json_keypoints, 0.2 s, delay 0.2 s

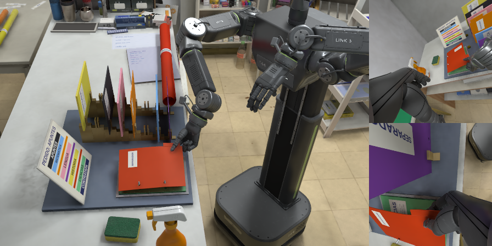R 644 49 75, 96 19 -21, -19 -12 -97, 0, tips 12 35 103, 21 43 105, 5 44 105, -9 36 47, -18 35 42. L 443 223 306, 0 0 -100, -100 0 0, 81, tips 13 10 103, 18 -89 104, 3 -90 105, -11 -90 102, -24 -88 86. Base. Camera 1166 801 990, -45 -60 -66, -80 59 1
{"right": {"points": [528.7, 26.3, 100.1, 645.7, 50.1, 84.3, 641.8, 47.6, 64.9], "thumb": [12.5, 35.3, 103.4], "index": [20.6, 42.9, 105.1], "middle": [5.4, 44.2, 104.6], "ring": [-8.9, 35.6, 46.8], "little": [-18.4, 34.8, 42.5]}, "left": {"points": [443.5, 223.2, 425.8, 393.0, 223.0, 305.9, 493.6, 223.1, 305.7], "thumb": [12.6, 10.3, 103.3], "index": [17.8, -89.0, 104.3], "middle": [3.4, -89.5, 105.2], "ring": [-10.6, -90.1, 102.1], "little": [-23.7, -87.9, 85.7]}, "base": [0.0, 0.0, 0.000]}

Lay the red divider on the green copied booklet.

{"right": {"points": [531.0, 28.1, 101.0, 644.5, 51.2, 67.9, 637.4, 48.0, 48.2], "thumb": [12.5, 32.3, 103.7], "index": [20.6, 46.3, 105.4], "middle": [5.1, 47.2, 104.9], "ring": [-8.6, 35.4, 46.9], "little": [-18.0, 34.8, 42.4]}, "left": {"points": [443.7, 223.0, 425.8, 393.1, 222.8, 305.9, 493.7, 222.9, 305.7]}}
